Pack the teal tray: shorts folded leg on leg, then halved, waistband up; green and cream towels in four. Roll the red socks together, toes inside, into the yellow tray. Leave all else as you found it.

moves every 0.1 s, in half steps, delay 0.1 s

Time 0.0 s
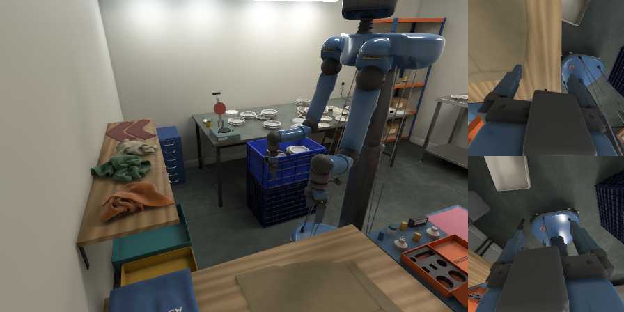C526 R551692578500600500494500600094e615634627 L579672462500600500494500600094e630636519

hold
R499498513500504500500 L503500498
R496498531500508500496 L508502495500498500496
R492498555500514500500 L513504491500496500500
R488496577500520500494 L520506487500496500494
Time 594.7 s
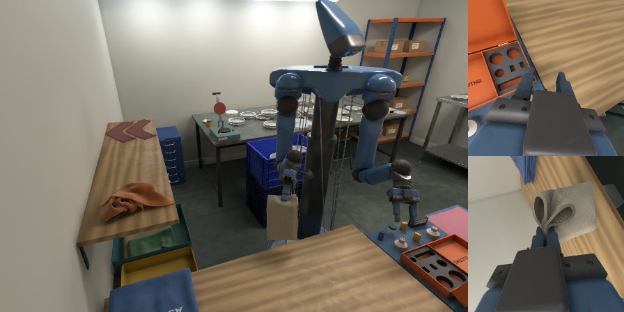C526 R549663472466548419518588544010e569681585 L667674450483565426402499522047e673681559

R492500524493530504500
R492502524493530507500
R492502524493530507500
R492506524492530505500
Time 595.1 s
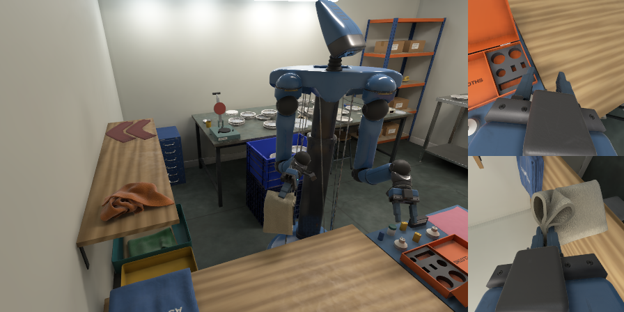C526 R547663478446543427524590536010e569681587 L667674450484564425402500520047e673681560

R492508524492530505500
R491510527493530507500
R491512527493528507500
R495512522493524504500
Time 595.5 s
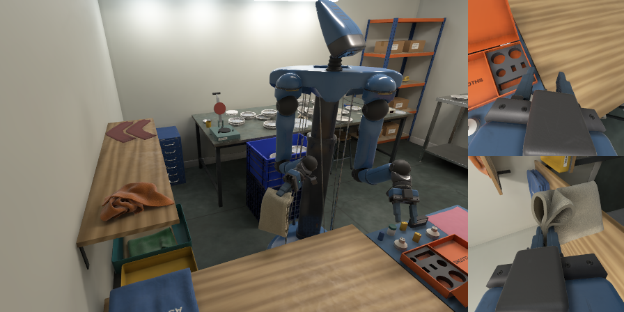C526 R545665483429536439526593525010e569681588 L667674450484564425402500520047e673681560

R496508517495518503500
R498504508
R498502501498502501500
hold
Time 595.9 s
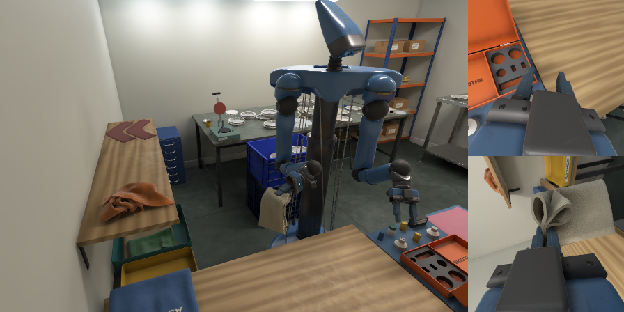C526 R544667487421532448526595518010e569681587 L667674450484564425402500520047e673681560

hold
hold
hold
R501498502497502499500
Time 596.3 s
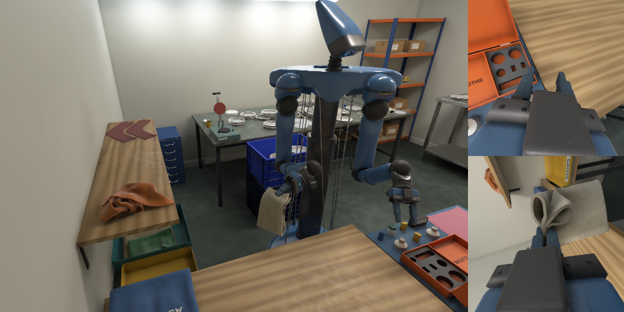C526 R544667487421531448526595518010e569681587 L667674450484564425402500520047e673681560

hold
hold
hold
hold
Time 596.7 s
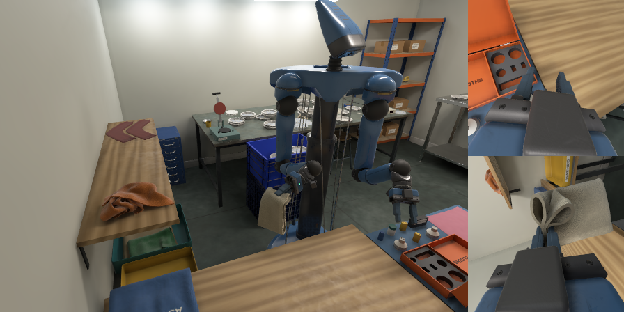C526 R544667487420531448526595517010e569681587 L667674450484564425402500520047e673681560

hold
hold
hold
hold
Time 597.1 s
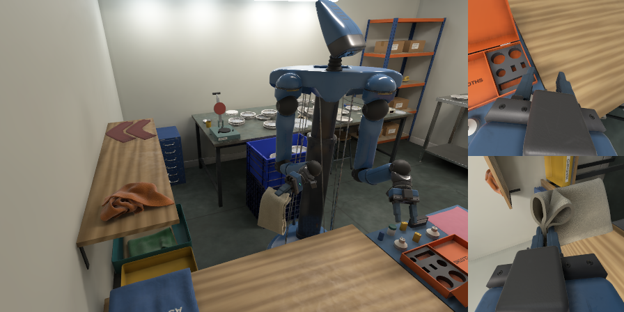C526 R544667487420531448526595517010e569681587 L667674450484564425402500520047e673681560

hold
hold
hold
hold
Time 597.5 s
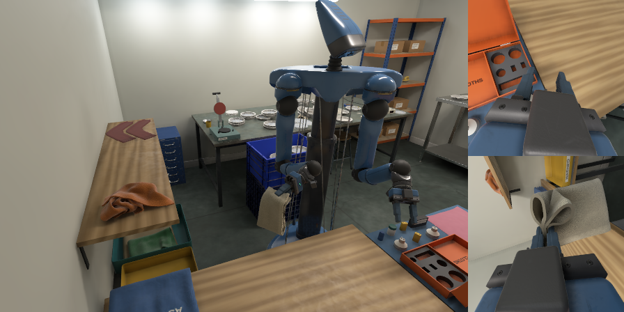C526 R544667487421531448526595517010e569681587 L667674450484564425402500520047e673681560

hold
hold
hold
hold
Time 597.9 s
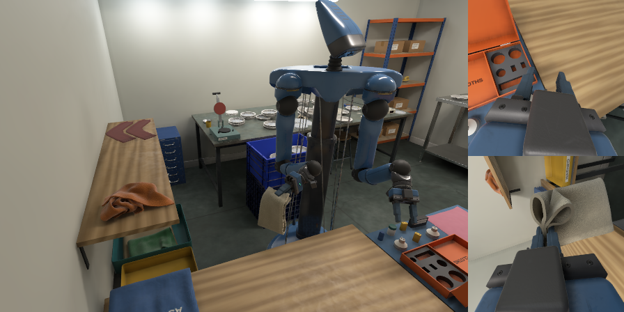C526 R544667487421531448526595517010e569681587 L667674450484564425402500520047e673681560

hold
hold
hold
hold
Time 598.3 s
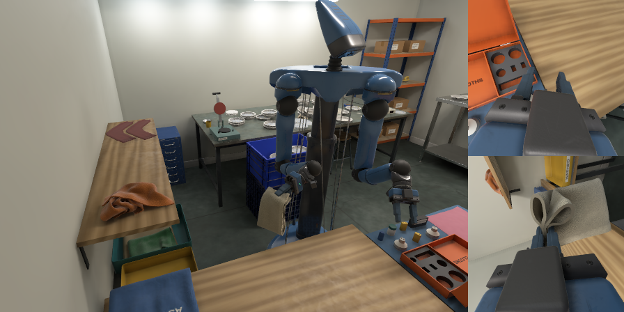C526 R544667487421531448526595517010e569681587 L667674450484564425402500520047e673681560

hold
hold
hold
hold
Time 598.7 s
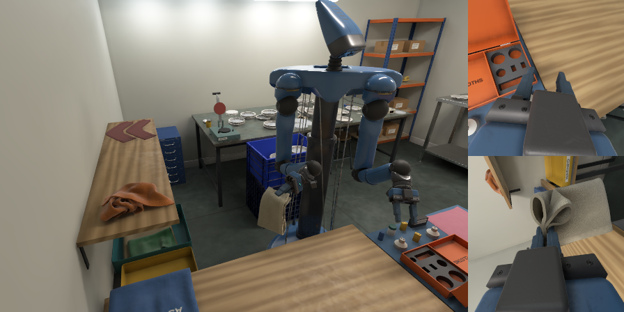C526 R544667487421531448526595517010e569681587 L667674450484564425402500520047e673681560

hold
hold
hold
hold
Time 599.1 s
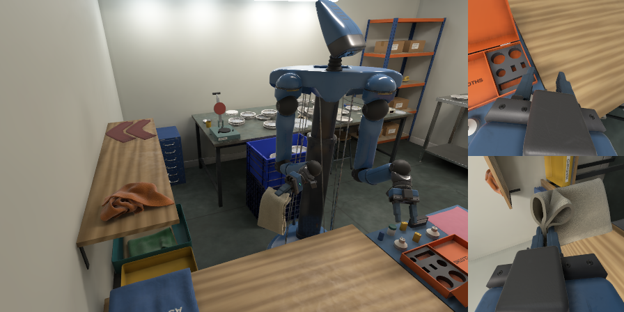C526 R544667487421531448526595517010e569681587 L667674450484564425402500520047e673681560

hold
hold
hold
hold
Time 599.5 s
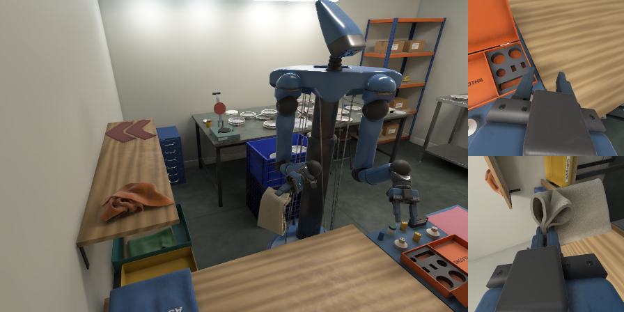C526 R544667487421531448526595517010e569681587 L667674450484564425402500520047e673681560

B499498497
B497494487
B494488473
B490482459
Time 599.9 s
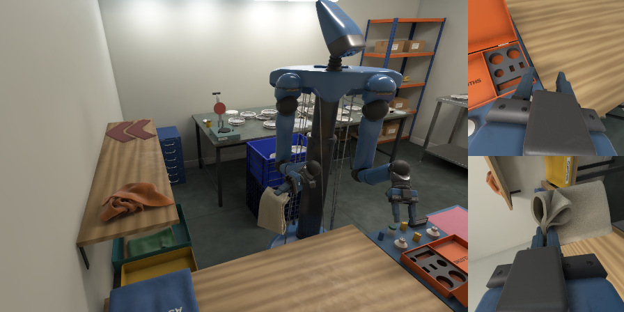C526 R542667489420531449526595517010e568681589 L665675449483565426402499522047e672681560

R493500504 B487476448
B485472439
B483470432
B482469429
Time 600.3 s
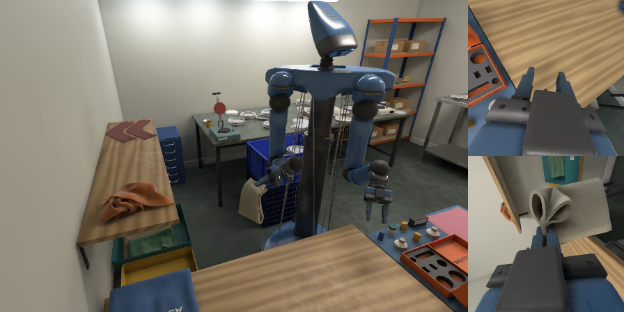C526 R518667511413531462528595513010e560681606 L633674453472565429407499537047e658681561

B482469429
B482470432
B484473437
B487476446
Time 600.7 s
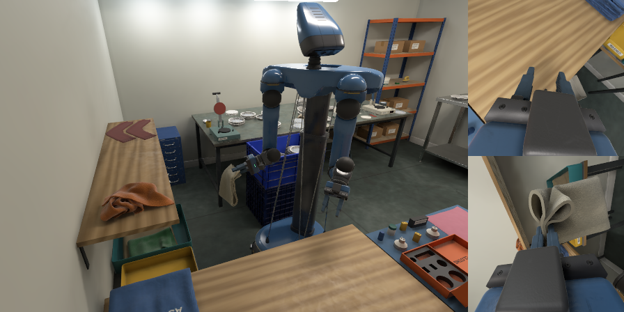C526 R492667548407531482531595506010e553681632 L592674467457565437417500556047e639681566

B490481456
R502498496500500500500 B492486469
B496493483
B501495491
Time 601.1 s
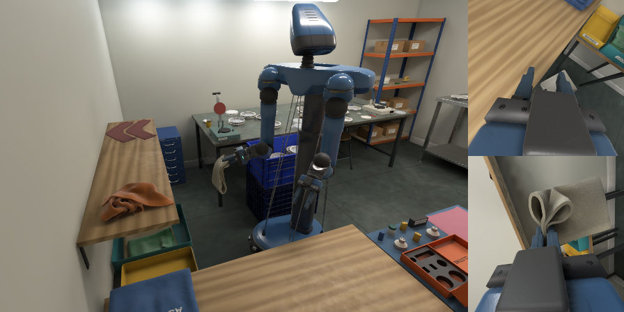C526 R479667575405531495531595502010e552681649 L567674480449564443426500567047e628681572

B507489484
B514476467
B519464451
B522456442
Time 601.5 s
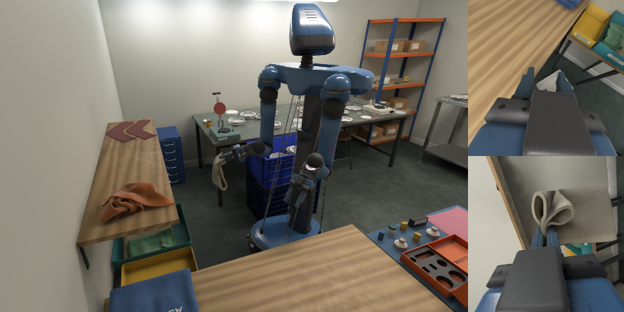C526 R473666583405530501530595501010e548681654 L555675483445564447430499571047e619681573

B523454440
B521459445
B516468456
B509481473
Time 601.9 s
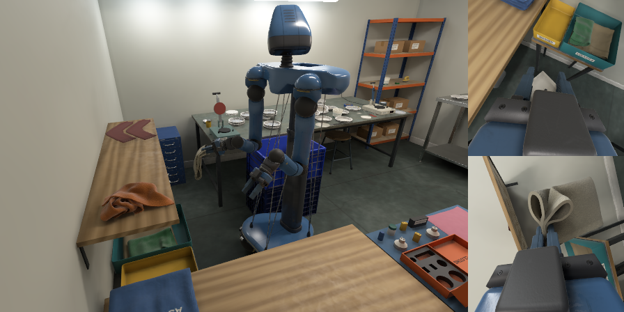C526 R444668617407532517531595494010e533681671 L507674504437565457444500583047e589681578

B504494490
B506498499
B515492499
B525485497
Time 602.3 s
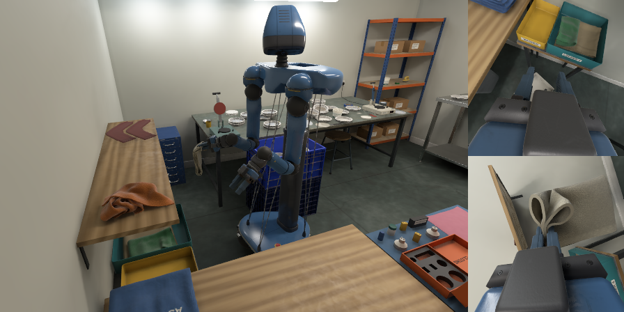C526 R439666626407531522530595493010e529681676 L496674510435564460448500585047e580681581

B531480496
B533478495
B531479495
R506496498 B525484497
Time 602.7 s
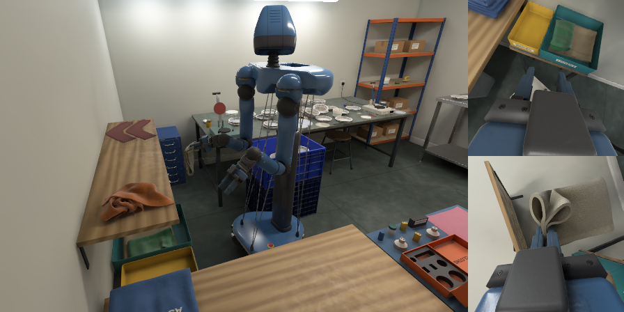C526 R423667628408531523531595493010e515681677 L479675512434565461449500586047e565681582

B516490498
B506496499
B503498501
B509494505
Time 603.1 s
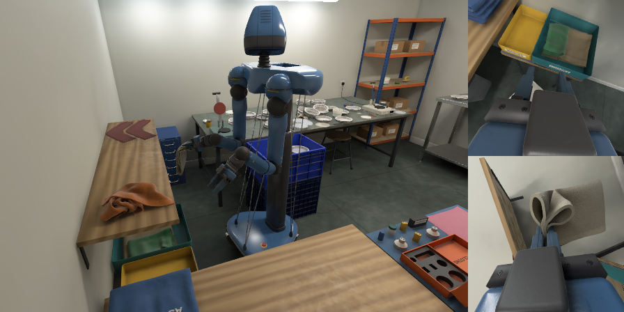C526 R414667629408531524530595493010e506681678 L469675513434565462449500586047e555681583

B519488508
B527483510
B532480512
B535478513
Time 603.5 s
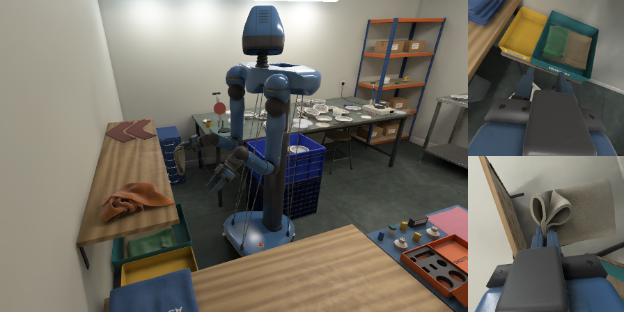C526 R408666627407531522530595493010e497681678 L465674512434564460448499585047e548681583

B535478514
B534479514
B530481513
B525484510
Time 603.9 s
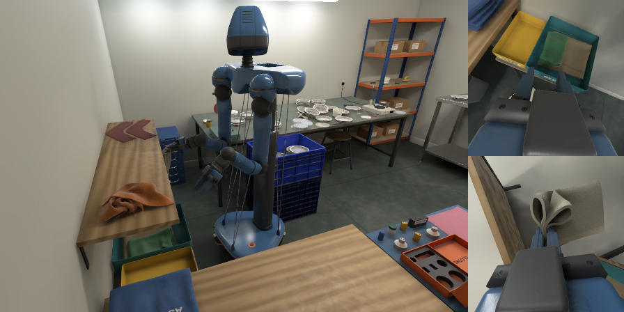C526 R389667623407531518531595494010e477681677 L451674510437565457444500583047e532681585

B519488507
B512493505
B505498503
B502499509
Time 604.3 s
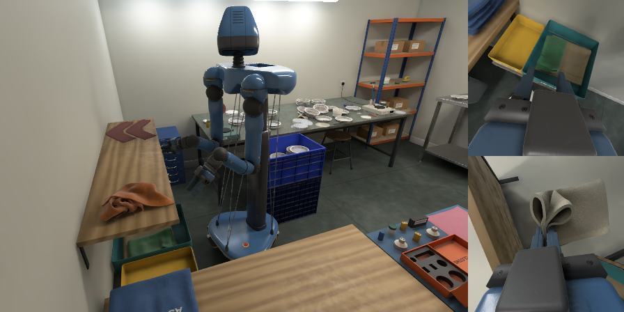C526 R378667619406532516531595495010e465681676 L443675508438565456442500581047e523681585

B503498522
B507496537
B510494549
B512492558
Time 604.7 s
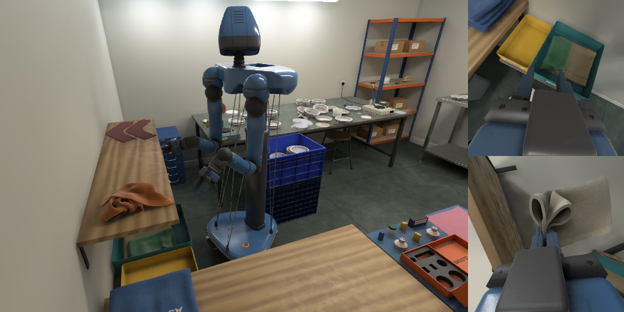C526 R380666611405531509531595497010e461681673 L452674504440564452437499578047e525681586

B514492565
B514492570
B514492571
B513492568
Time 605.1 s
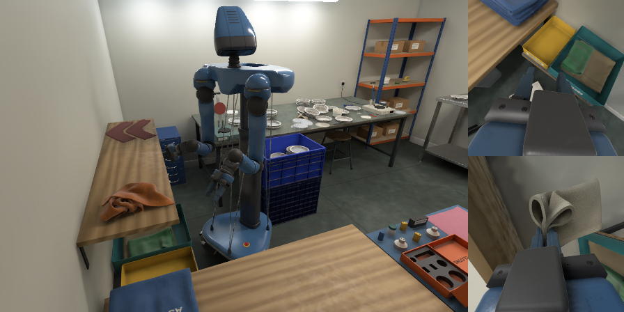C526 R381667585405531491531595503010e450681662 L472674494451565441423500564047e529681589

B512493562
B510494553
B508495542
R501498502501498502500 B506497529
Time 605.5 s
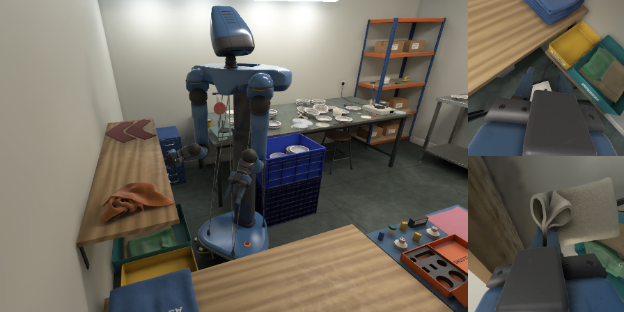C526 R388667560409531473530595509010e441681649 L495674489463565433412500548047e533681593

B503499515
B500499509
B500499517
B501498533
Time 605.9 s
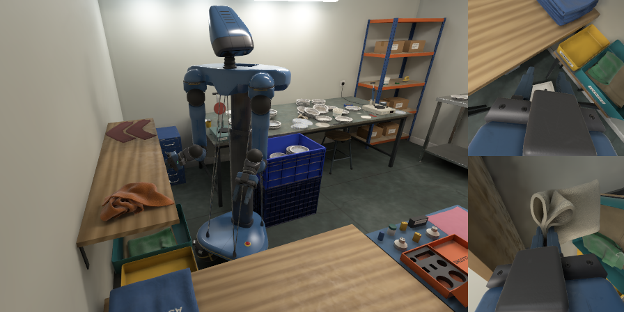C526 R392667552411531467529595511010e439681645 L503675488468565431409500542047e534681594

B502498549
B503497559
B503497565
R502500499 B503497565
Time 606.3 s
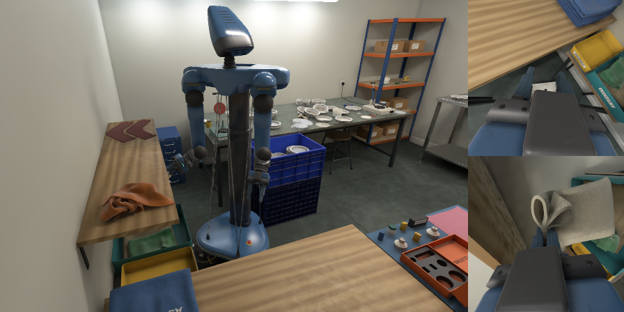C526 R403667539416531455527595515010e437681637 L523674490477564427404500529047e539681599

B503497561
B502497551
B501498539
B501499523
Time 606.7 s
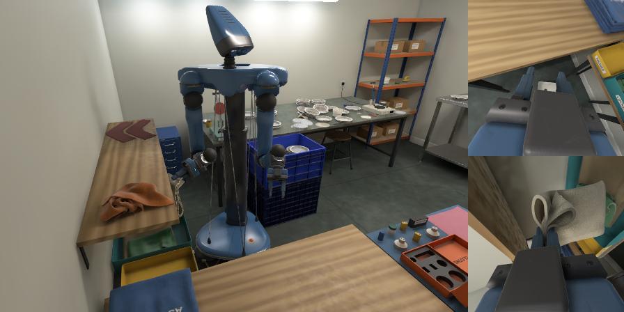C526 R422667523426531440524595519010e437681625 L548674497491564424401499511047e543681607

hold
hold
hold
hold
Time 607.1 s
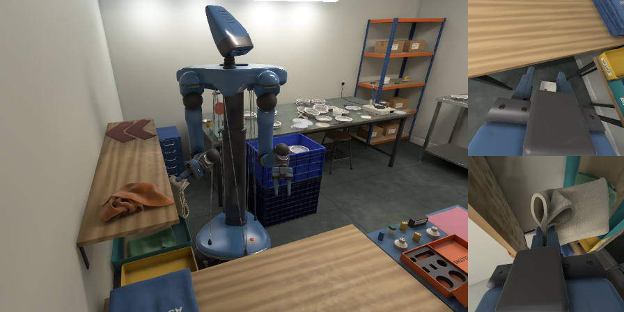C526 R426667520429531437523595520010e437681623 L553674499494564424400500507047e544681609

hold
hold
hold
hold
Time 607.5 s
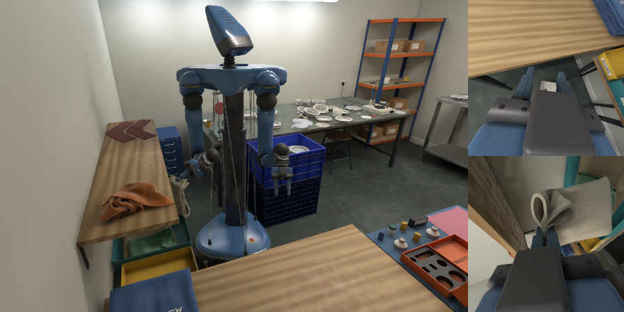C526 R426667520429531437523595520010e437681623 L553674499494564424400500507047e544681609

hold
hold
hold
hold
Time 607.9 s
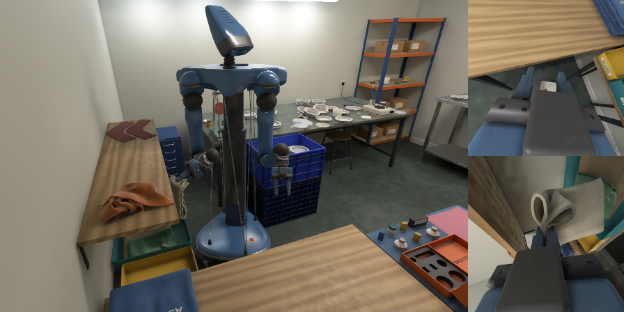C526 R426667520429531437523595520010e437681623 L553674499494564424400500507047e544681609

hold
hold
hold
hold
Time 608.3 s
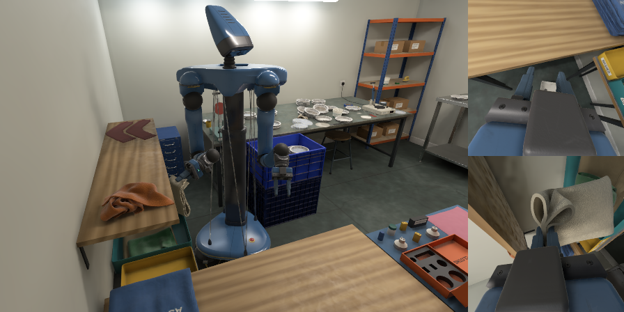C526 R426667520429531437523595520010e437681623 L553674499494564424400500507047e544681609

hold
hold
hold
hold
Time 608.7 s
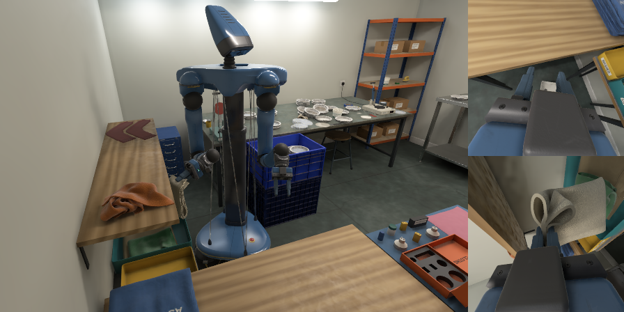C526 R426667520429531437523595520010e437681623 L553674499494564424400500507047e544681609

hold
hold
hold
hold
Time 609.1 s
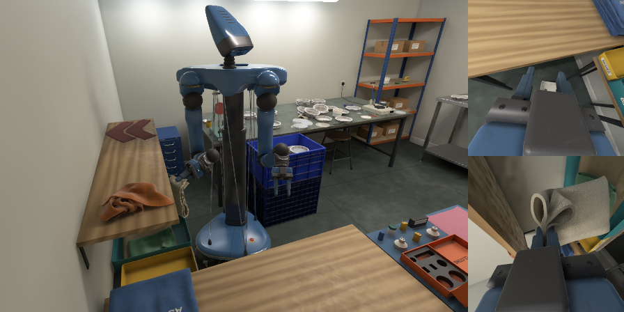C526 R426667520429531437523595520010e437681623 L553674499494564424400500507047e544681609

hold
hold
hold
hold
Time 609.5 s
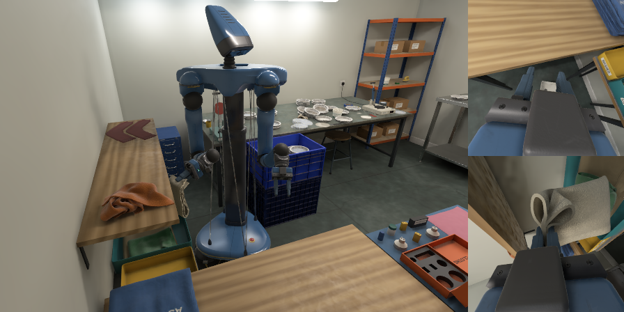C526 R426667520429531437523595520010e437681623 L553674499494564424400500507047e544681609

hold
hold
hold
hold
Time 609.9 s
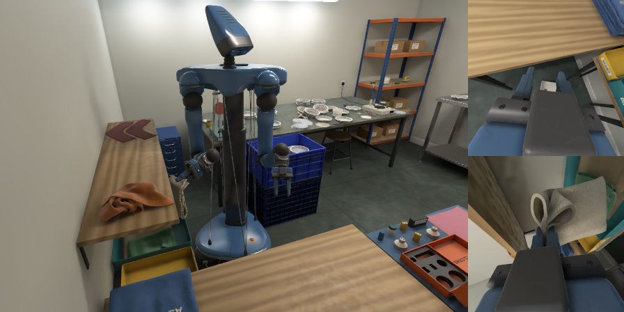C526 R426667520429531437523595520010e437681623 L553674499494564424400500507047e544681609

hold
hold
hold
hold
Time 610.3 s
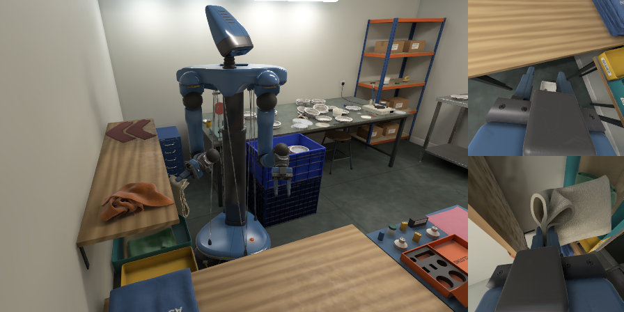C526 R426667520429531437523595520010e437681623 L553674499494564424400500507047e544681609

hold
hold
hold
hold
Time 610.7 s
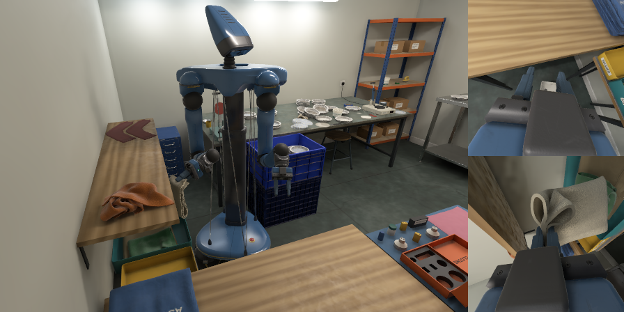C526 R426667520429531437523595520010e437681623 L553674499494564424400500507047e544681609

hold
hold
hold
hold
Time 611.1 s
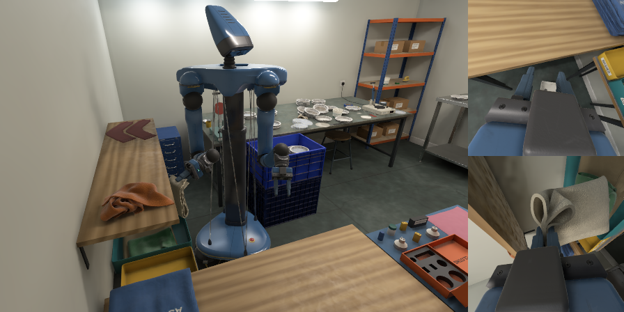C526 R426667520429531437523595520010e437681623 L553674499494564424400500507047e544681609

hold
R488502503499504503500
R475504506498508504500
R462508510497510507500
